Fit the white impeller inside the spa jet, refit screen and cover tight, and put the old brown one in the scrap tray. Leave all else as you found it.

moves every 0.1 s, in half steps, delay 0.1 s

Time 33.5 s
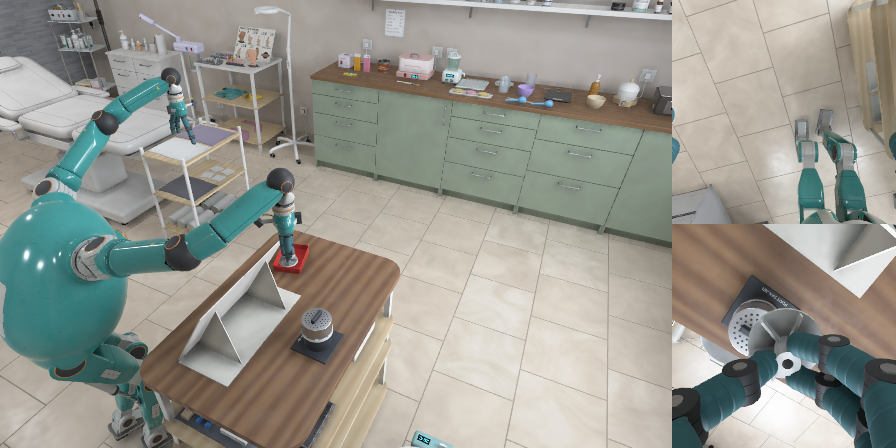C535 R466698497500600500482500598003t500488645i512510647m488508646e406672466 L345682670501600501570500428126t500575645i512426647m488426647e284658643

B563531487
B564531487
B565531487
B566532486
B566532486
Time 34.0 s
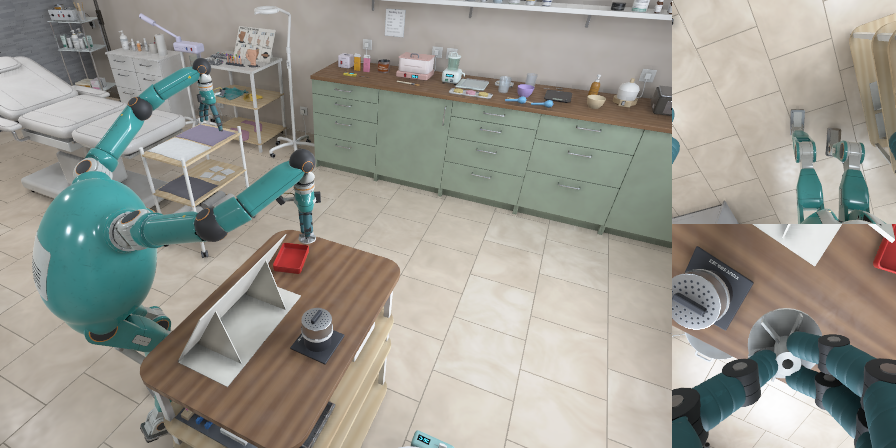C535 R478698524500600500487500599003t500488645i512510647m488508646e417672497 L366682703501600500566500425126t500575645i512426647m488426647e304658679

B566532486
B565531487
B564531487
B563531487
B562530487
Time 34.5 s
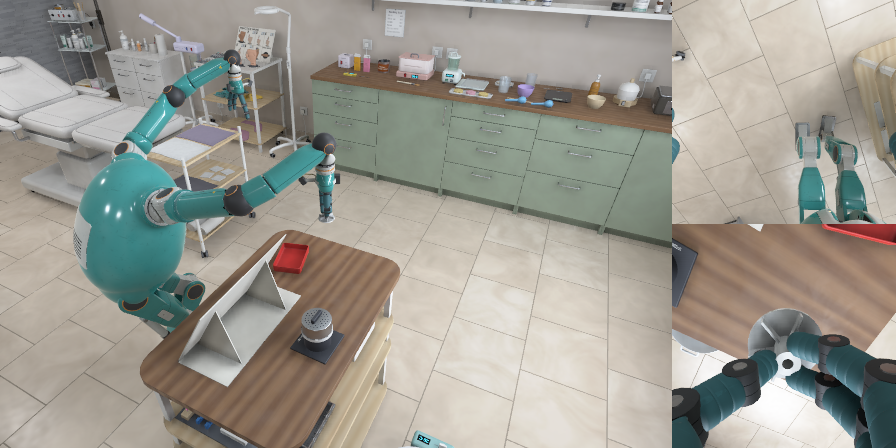C535 R493698552500600500492500600003t500488645i512510647m488508646e429672527 L390682736501600500562500421126t500575645i512426647m488426647e326658716

B560529487
B558528488
B556527489
B553526489
B550524489
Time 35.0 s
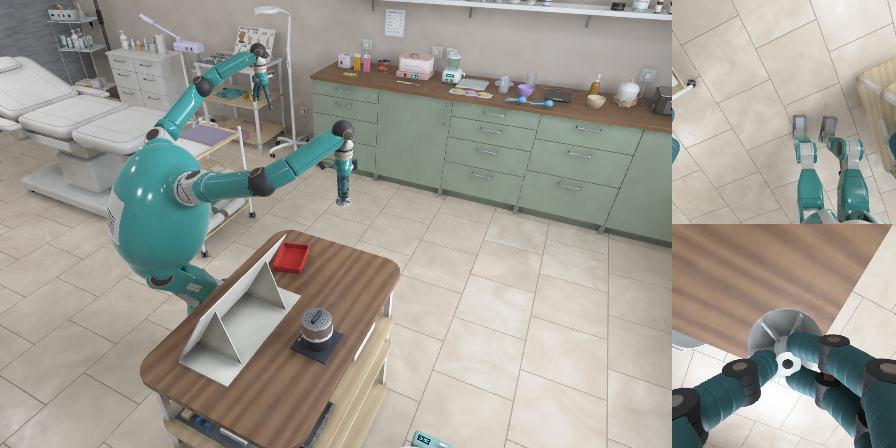C535 R505698574500600500496500600003t500488645i512510647m488508646e442672554 L411682762501600500558500419126t500575645i512426647m488426647e349658747

B547523490
B543521491
B539519492
B535517493
B531516494
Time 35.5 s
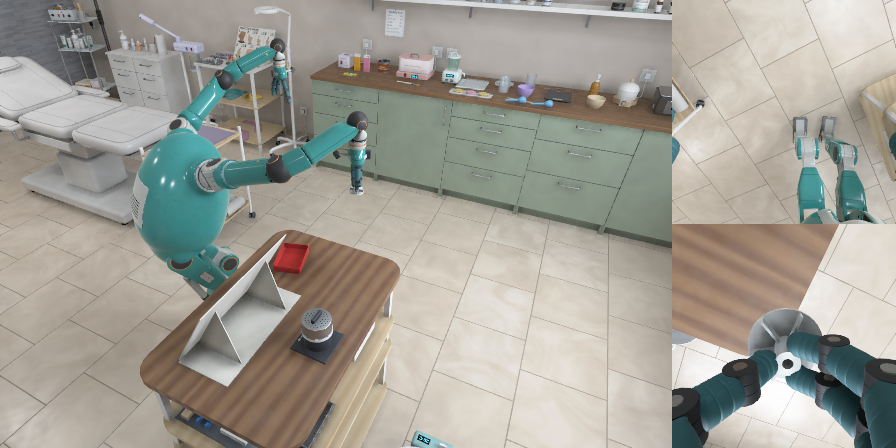C535 R517698592500600500500500600003t500488645i512510647m488508646e453672575 L430682785501600500555500417126t500575645i512426647m488426647e367658771

B527513494
B522511495
B518509496
B513507498
B508504499
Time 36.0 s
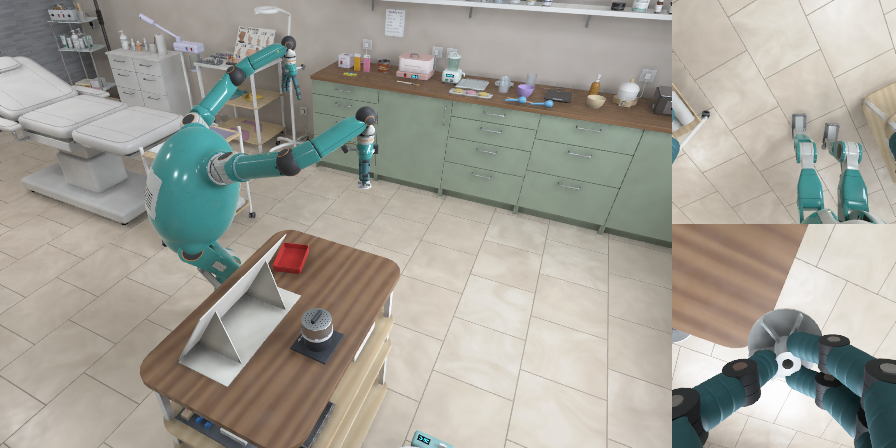C535 R525698604500600500502500600003t500488645i512510647m488508646e460672586 L443682798501600500553500415126t500575645i512426647m488426647e377658784

B504502499
B502501498
B504502496
B507503493
B511505489
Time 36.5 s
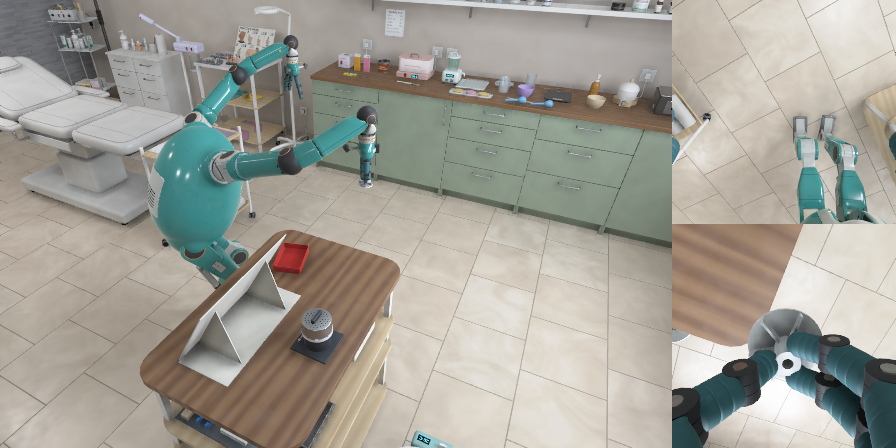C535 R526698604500600500503500600003t500488645i512510647m488508646e461672588 L445682799501600500553500415126t500575645i512426647m488426647e380658786

B514507485
B517509482
B520510478
B524511475
B527512472
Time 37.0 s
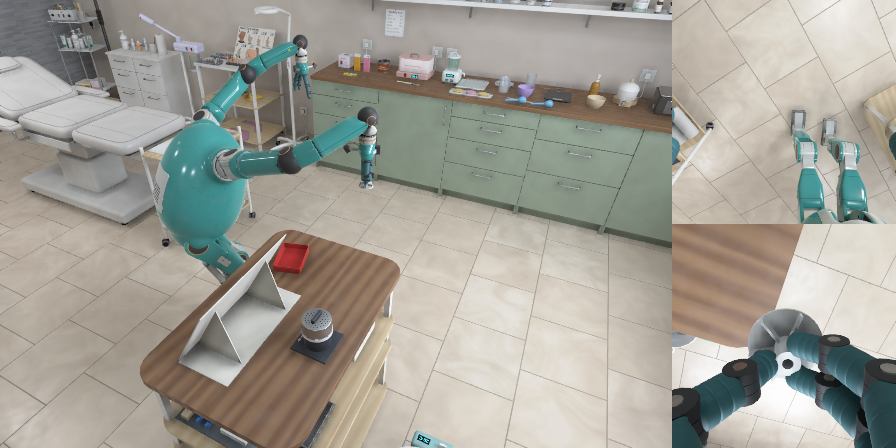C535 R526698602500600500508500600003t500488645i512510647m488508646e460672589 L456682801501600500548500412126t500575645i512426647m488426647e391658792

B529514469
B532515466
B535516463
B538517460
B541519457
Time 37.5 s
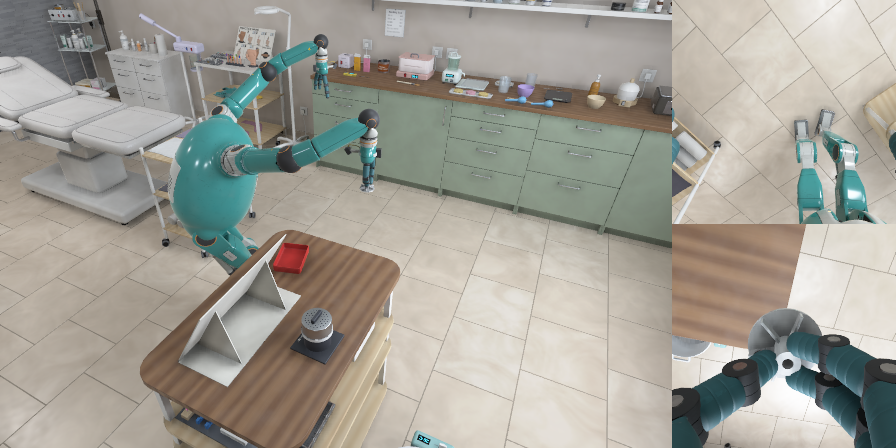C535 R527698596500600500522500598003t500488645i512510647m488508646e460672591 L483682802501600500536500407126t500575645i512426647m488426647e417658802

B544520454
B546521452
B549522449
B551523447
B553523444
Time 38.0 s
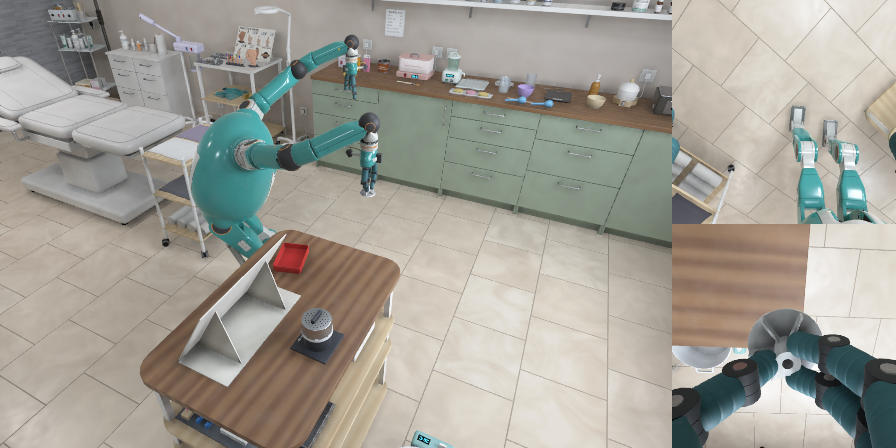C535 R527698588500600500539500592003t500488645i512510647m488508646e460672595 L521682799501600500519500402126t500575645i512426647m488426647e455658810

B555524442
B557525440
B559526439
B561526437
B562527435
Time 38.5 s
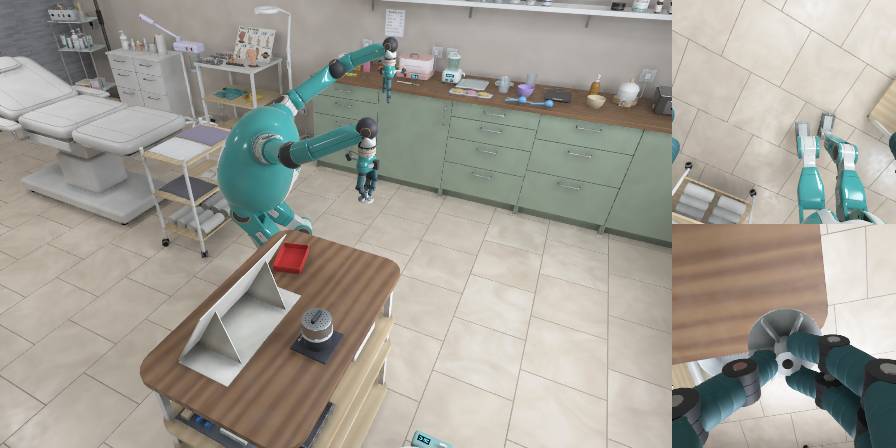C535 R525698577500600500558500581003t500488645i512510647m488508646e461672599 L566682784501600500496500400126t500575645i512426647m488426647e504658810

B563527434
B565528433
B566528431
B567528430
B568529429
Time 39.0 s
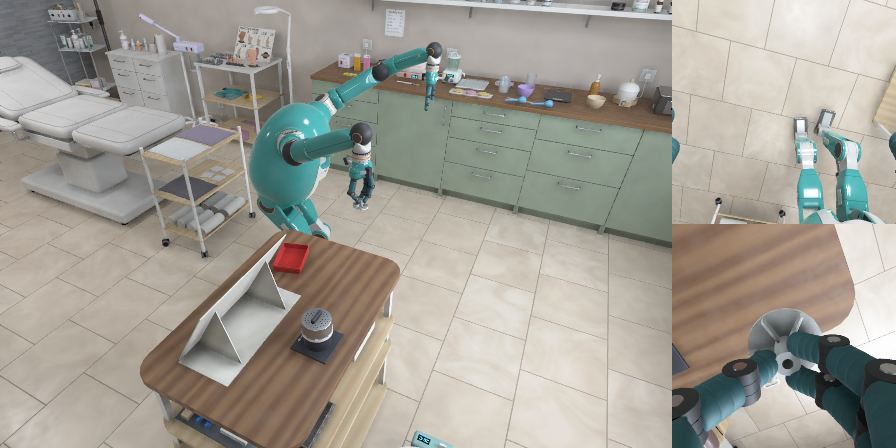C535 R519698566500600500577500564003t500488645i512510647m488508646e463672604 L612682756501600500471500404126t500575645i512426647m488426647e559658796

B568529429
B569529428
B569529428
B569530428
B569530428
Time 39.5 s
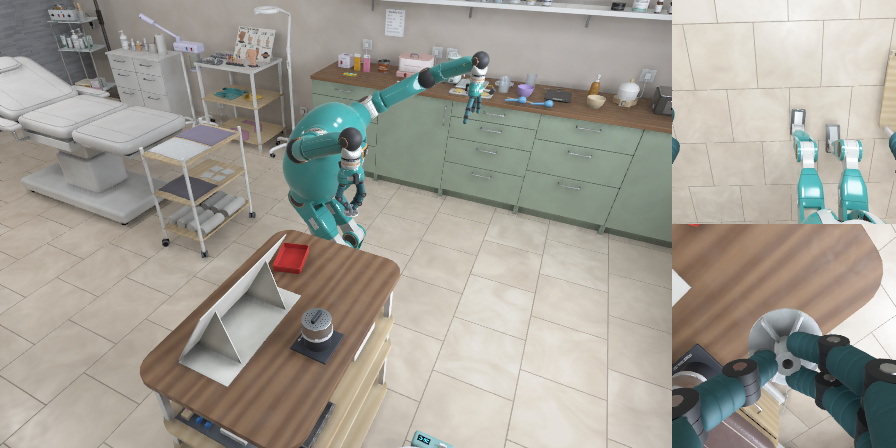C535 R510698557500600500592500540003t500488645i512510647m488508646e466672608 L651682714500600500446500416126t500575645i512426647m488426647e611658767

B569529428
B569529429
B568529429
B567529430
B567528431
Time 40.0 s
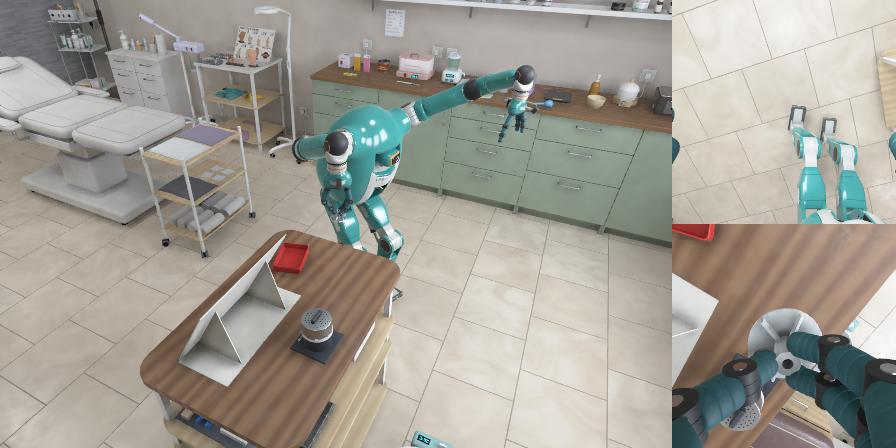C535 R499698550500600500599500514003t500488645i512510647m488508646e471672611 L678682662500600500425500434126t500575645i512426647m488426647e653658724

B566528432
B565528433
B563527434
B561527435
B560526437
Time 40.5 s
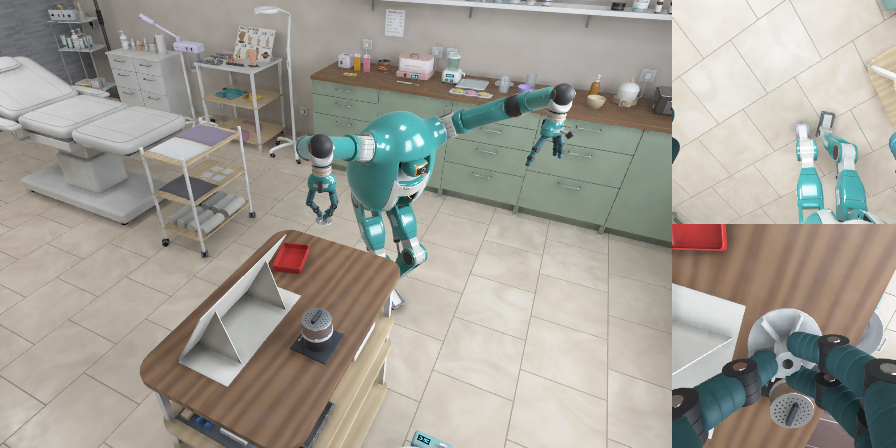C535 R487698546500600500599500488003t500488645i512510647m488508646e476672613 L689682608500600499410500456126t500575645i512426647m488426647e681658675

B558525439
B556525441
B554524444
B552523446
B550522448
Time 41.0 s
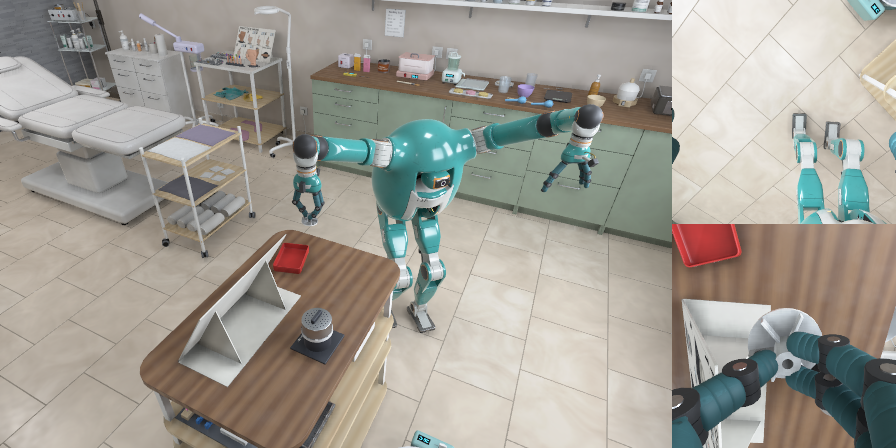C535 R477698545500600500594500467003t500488645i512510647m488508646e481672613 L687682564500600499403500475126t500575645i512426647m488426647e695658626

B548521450
B545520452
B542519455
B539519458
B537517462
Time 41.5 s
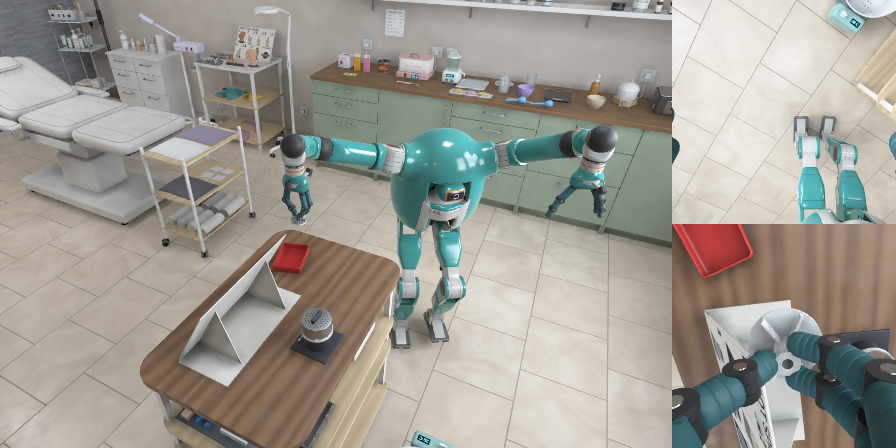C535 R467698547500600500585500448003t500488645i512510647m488508646e484672613 L676682521500600499400500496126t500575645i512426647m488426647e697658585

B534516464
B531515467
B528513470
B525512474
B522510477
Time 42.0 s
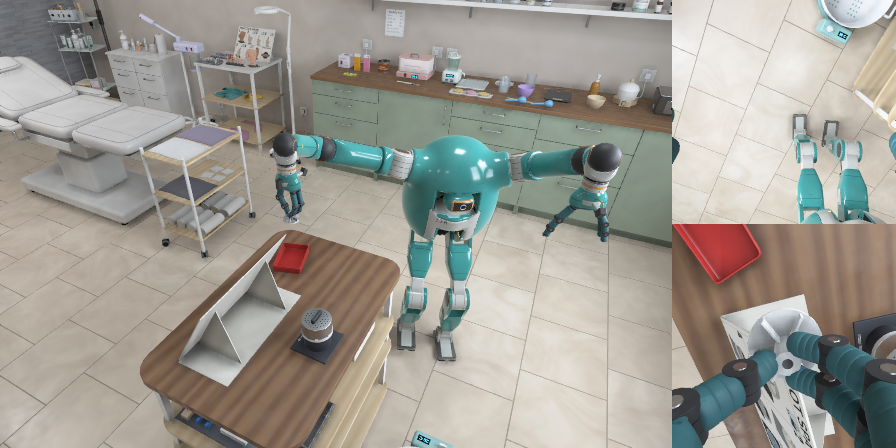C535 R461698549500600500578500438003t500488645i512510647m488508646e487672612 L666682497500600499400500509126t500575645i512426647m488426647e694658556

B519509480
B515508483
B512506487
B509504491
B506503494
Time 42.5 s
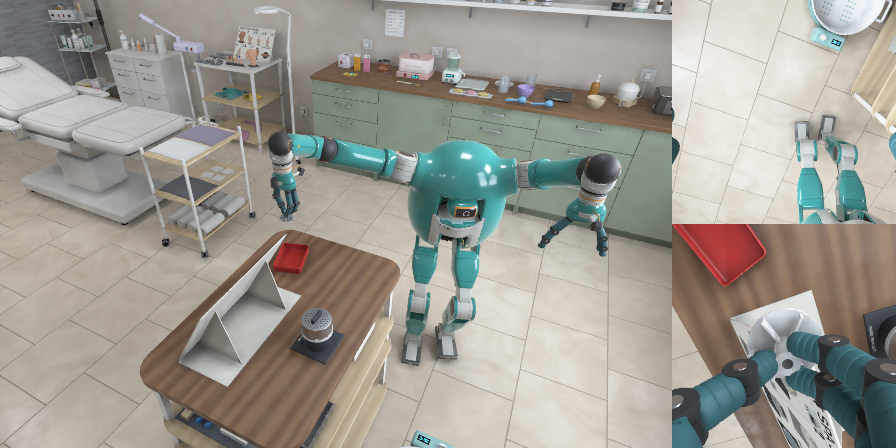C535 R458698550500600500573500432003t500488645i512510647m488508646e488672611 L658682483500600499401500516126t500575645i512426647m488426647e691658540

Rt500511495i500488494m500493497
hold
hold
hold
hold
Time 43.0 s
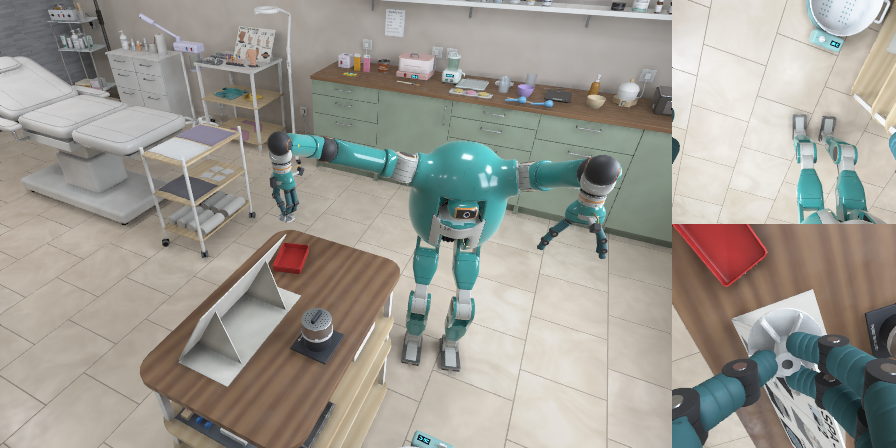C535 R457698551500600500572500431003t500488645i512510646m488508646e488672611 L656682481500600499402500518126t500575645i512426647m488426647e690658538

hold
hold
hold
B500500499
B501502495
B502504488
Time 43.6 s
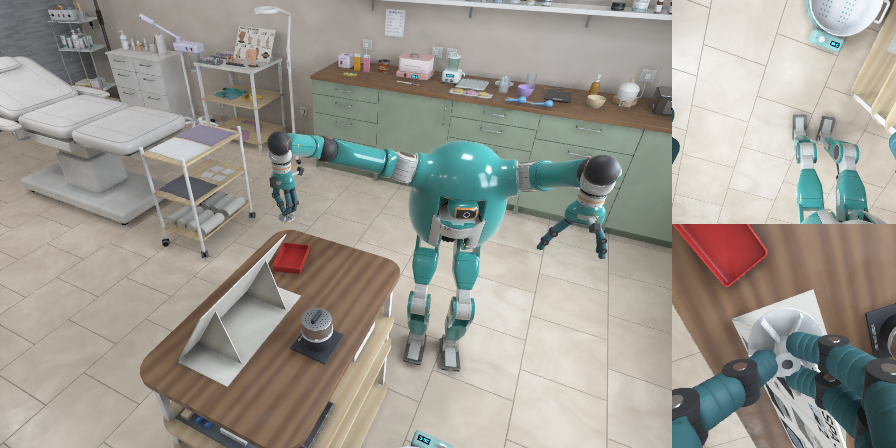C535 R457698551500600500572500431003t500488645i512510646m488508646e488672611 L656682481500600499402500518126t500575645i512426647m488426647e690658538

B504506480
B505509473
B506511467
B507513461
B508515454
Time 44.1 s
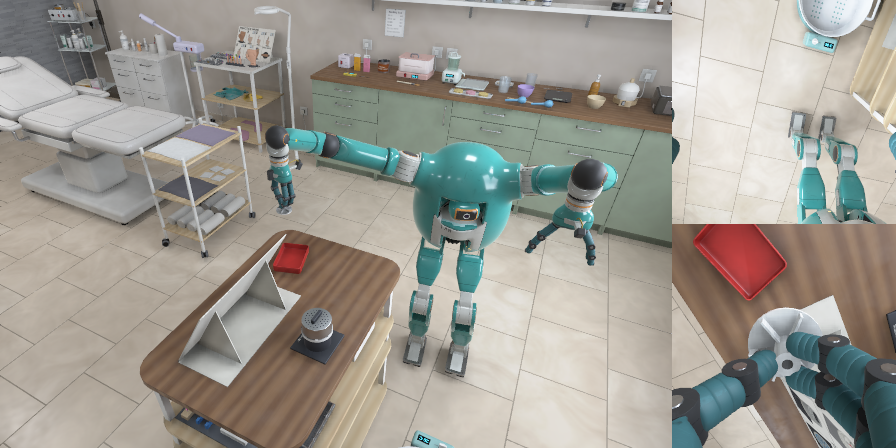C535 R454698564500600500565500424003t500488645i512510646m488508646e490672620 L645682475500600499404500528126t500575645i512426647m488426647e685658530

B510517448
B511519443
B512520438
B513521433
B514522429
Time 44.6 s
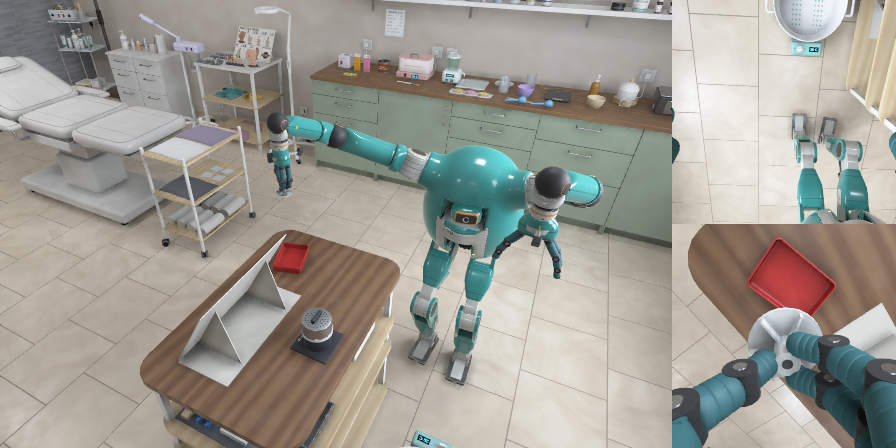C535 R451698594500600500547500412003t500488645i512510646m488508646e498672639 L618682466500600499412500548126t500575645i512426647m488426647e671658512

B514524426
B515525423
B516525421
B516526419
B516526418
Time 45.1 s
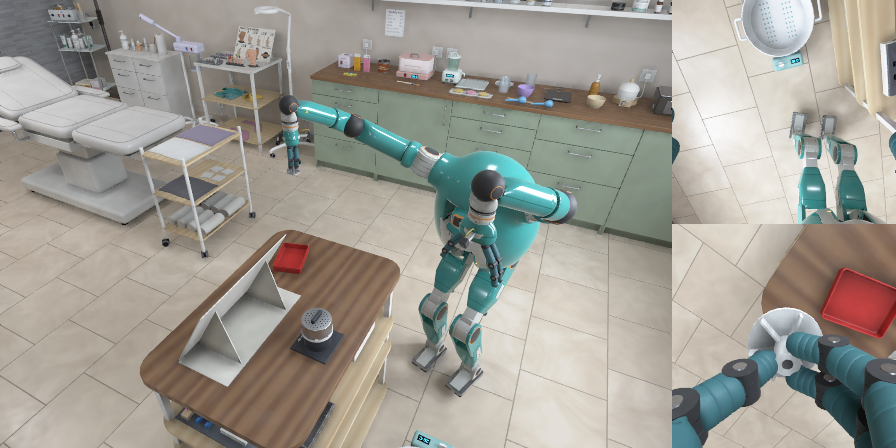C535 R456698630500600500522500403003t500488645i512510646m488508646e515672664 L584682463499600500427500569126t500575645i512426647m488426647e644658492

B516526417
Ri500489496 B517526417
B517526418
B516526419
B515525422
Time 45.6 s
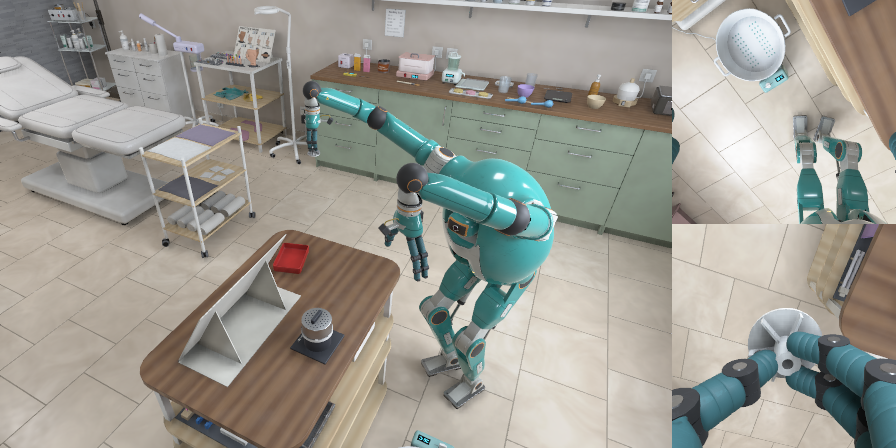C535 R477698674500600500488500401003t500488645i512510647m488508646e541672684 L540682473500600500455500590126t500575645i512426647m488426647e610658481

B515524424
B514523427
B513522431
B512521435
B512519440
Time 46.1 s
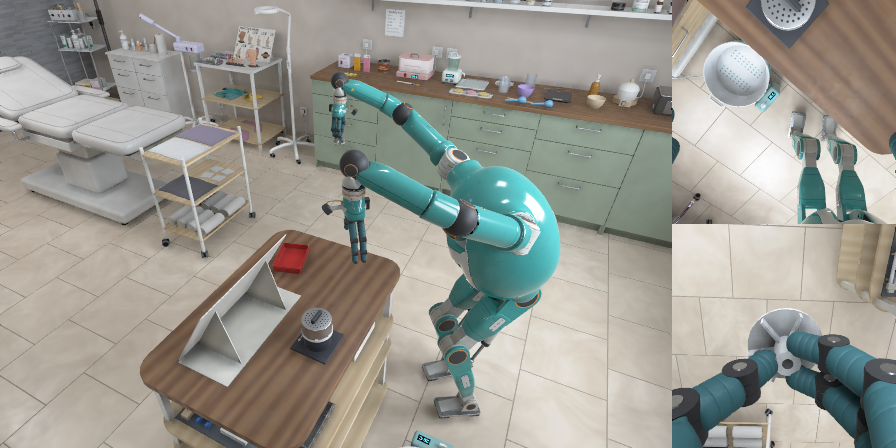C535 R504698702500600500461500408003t500488645i512510647m488508646e569672694 L508682492499600500482500598126t500575645i512426647m488426647e577658480

B511518446
B509516451
B508514456
B507512463
B505510470
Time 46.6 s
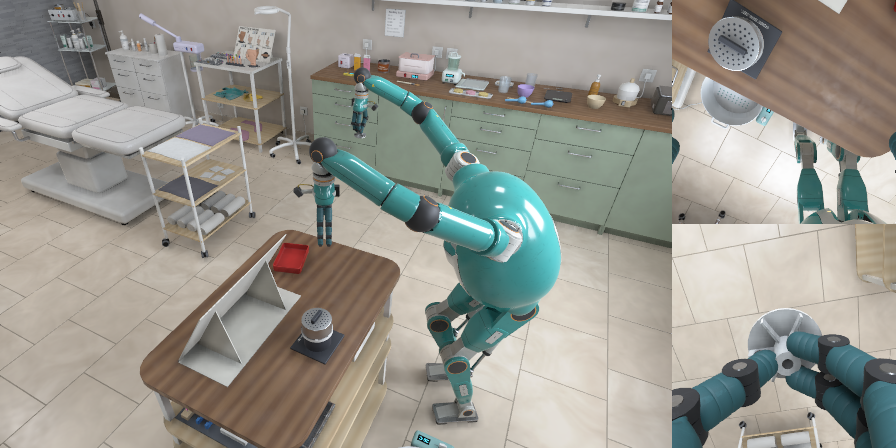C535 R525698716500600500445500417003t500488645i512510647m488508646e590672696 L492682508499600500500500600126t500575645i512426647m488426647e554658485

B504507477
B503505484
B501503491
hold
hold
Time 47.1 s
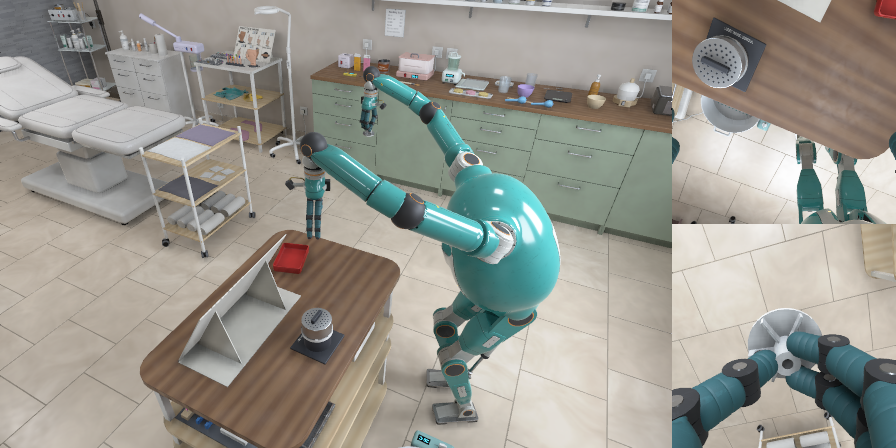C535 R535698721500600500438500421003t500488645i512510647m488508646e598672696 L485682516499600500508500600126t500575645i512426647m488426647e546658488

hold
hold
hold
hold
R493506476500482500500 L501522488500518500500t500497500i500503500m500503500e505504477
R485514451500464500500 L500548475500540500500t500489500i500511500m500511500e507514454
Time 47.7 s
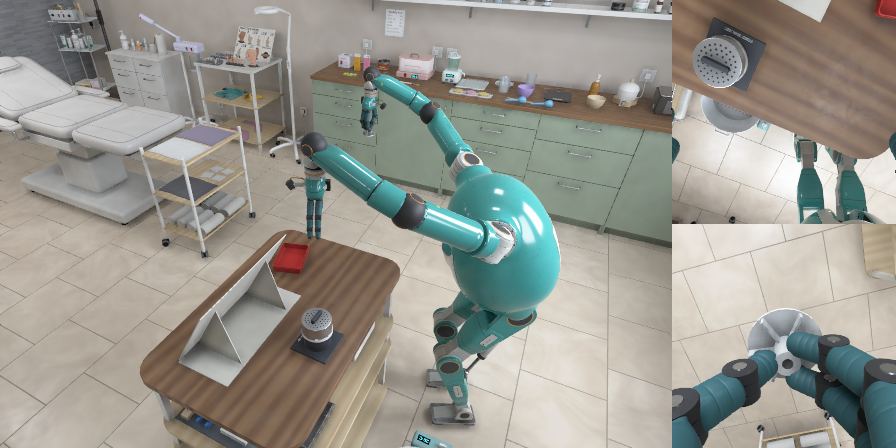C535 R535698721500600500438500421003t500488645i512510647m488508646e598672696 L485682516499600500508500600126t500575645i512426647m488426647e546658488

R479520430500450500500 L496568462500554500500t500488500i500512500m500512500e505528442
R474524416500438500500 L495580458500564500500t500492503i500506502m500506502e506538438
R472528409500432500500 L498586456502570500500t500502500i500501500m500501500e506540438
R470528407500432500500 L498588454502572499500t500501499i500501499m500501499e509542443
R471528405500430500500 L498586454500572500500
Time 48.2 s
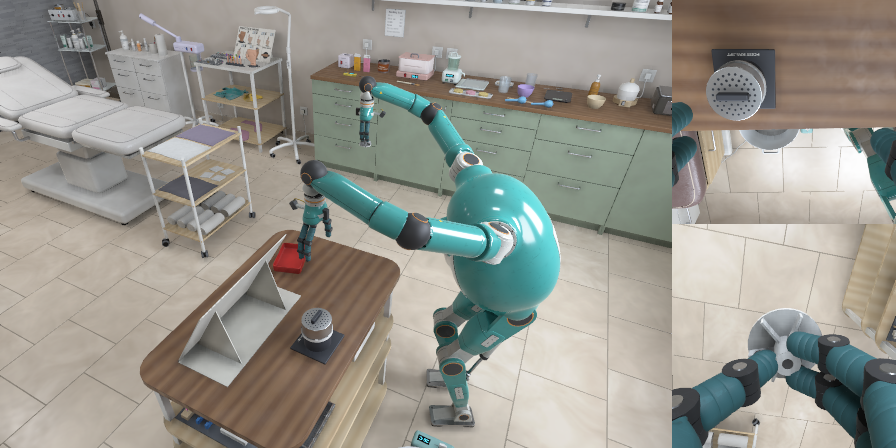C535 R531703704500600500477500403003t500488645i512510647m488508646e599673697 L485698508499600500551501586110t500564647i512436648m488436648e548665473

R473530405500430500500 L498590454500572500500t500497499i500501499m500501499
R472528407500430500500 L496588456500572500500t500488501i500509501m500509501
R471528405498430500500 L496588456500572500500t500498500i500501500m500501500
R471530405498430500500 L497586458502570500500i500499500m500499500
R470528407500430500500 L498580463502564500500
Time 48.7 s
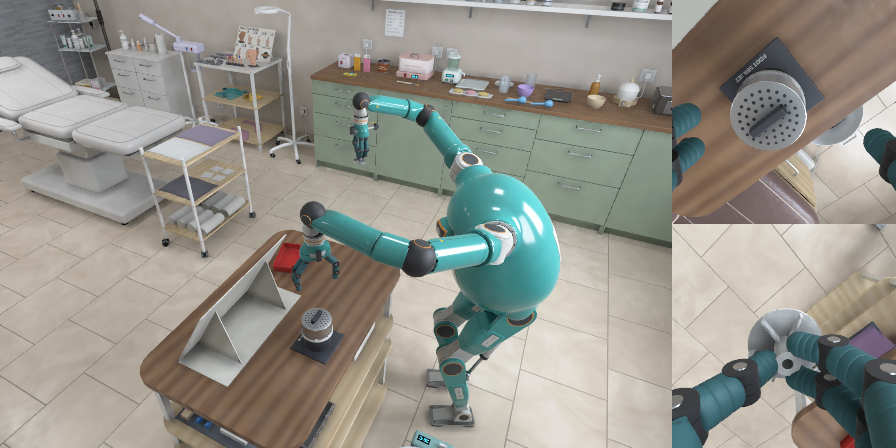C535 R523712675500600500549500413003t500488645i512510647m488508646e592674694 L484725494500600500596500527098t500558646i512443647m488443647e550677461

R472528407500430500500e454502477 L499568469500554500500
R472530407500432502500e451498472 L499552479500542500500
R472530407500430500500 L498530489500524500500
R472530407500430500500
R470532407500430500500
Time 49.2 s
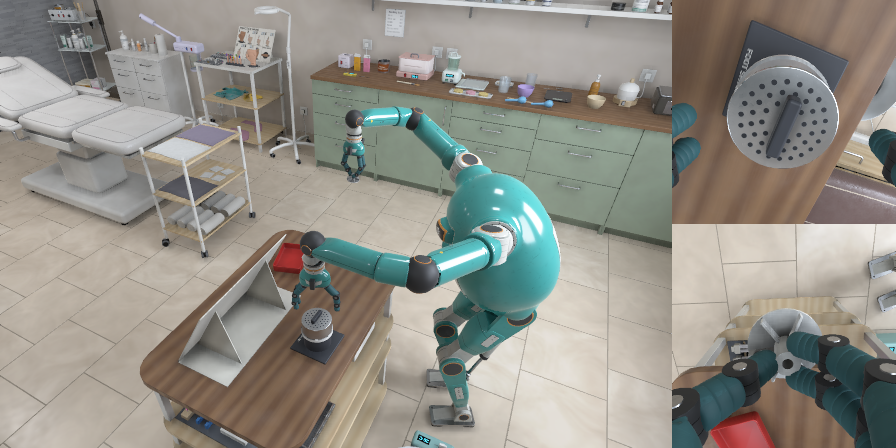C535 R515720649500600501593500462003t500488645i512510647m488508646e578675687 L484742487500600500598500483106t500562646i512439647m488439647e552684456

R470530407500430500500
R471530405500430500500
R473530405500432502500
R472530407500432502500
R472532409500430500500
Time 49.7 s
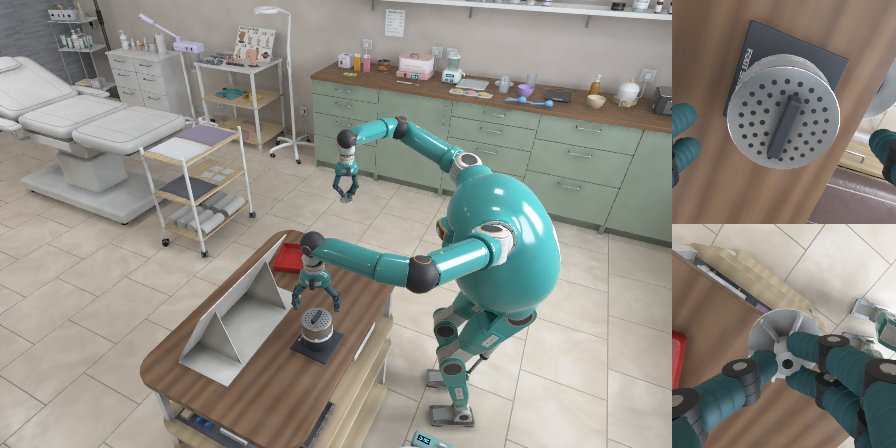C535 R508729623500600501596500528003t500488645i512510647m488508646e562680674 L484742487500600500598500482106t500562646i512439647m488439647e552684456

R473532412500432500500e453514436
R476530418500438500500
R480526434500450502500
R485522451500462502500
R493514476500478500500
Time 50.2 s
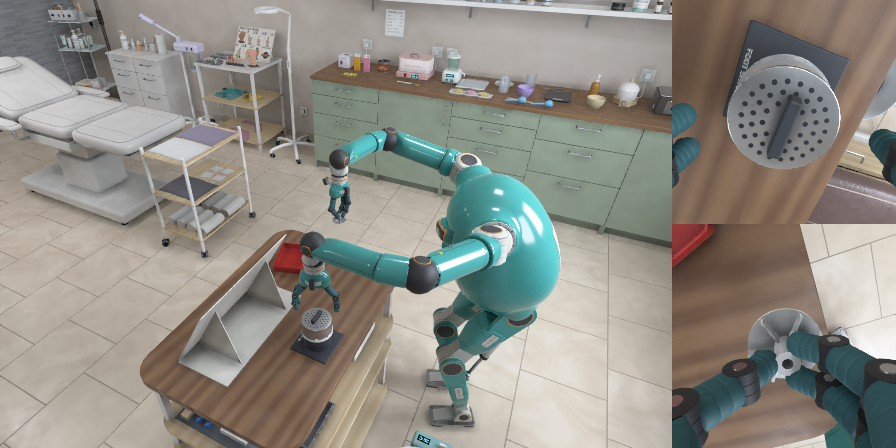C535 R501738600500600501564500577003t500488645i512510647m488508646e550684657 L484742487500600500598500483106t500562646i512439647m488439647e552684456

Ri500488494
R500500502
hold
L500504498
R500500500 L498524489
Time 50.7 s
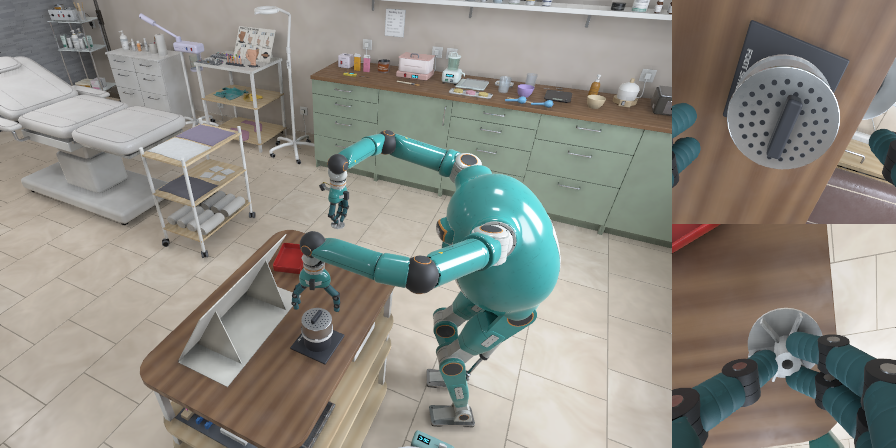C535 R500739597500600500556500583003t500488645i512510646m488508646e548686654 L484742487500600500598500483106t500562646i512439647m488439647e552684456

L496544483500502500500
L497548487
L499538496
L500530500
L500524500
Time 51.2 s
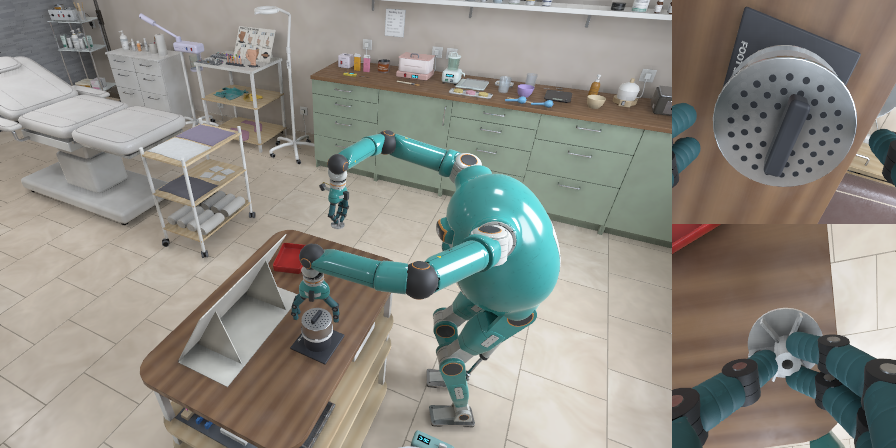C535 R500740597500600500556500583003t500488645i512510646m488508646e548686654 L483751484500600500598500482106t500562646i512439647m488439647e552688455

L500520500
L500516500
hold
hold
hold
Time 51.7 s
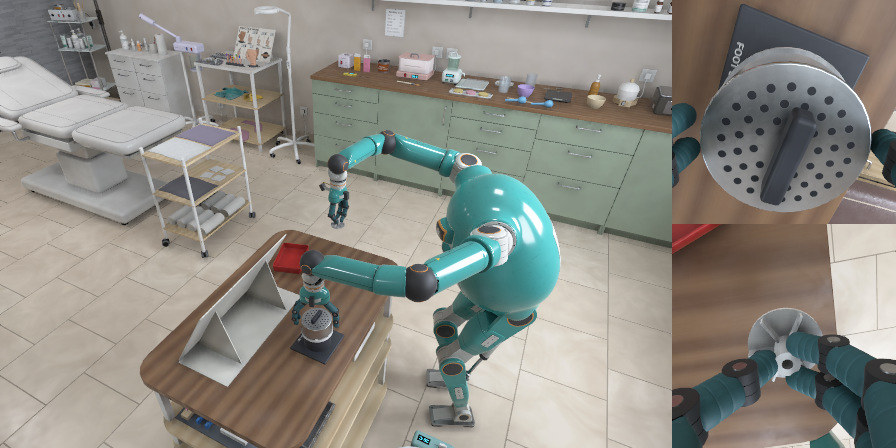C535 R500739597500600500556500583003t500488645i512510646m488508646e548686654 L483756484500600500598500482106t500562646i512439647m488439647e551690455

Lt500491500i500508500m500508500
Lt500488500i500512500m500512500
Lt500489500i500512500m500512500
Lt500495500i500505500m500505500
Lt500499501
Lt500490501i500509501m500508501
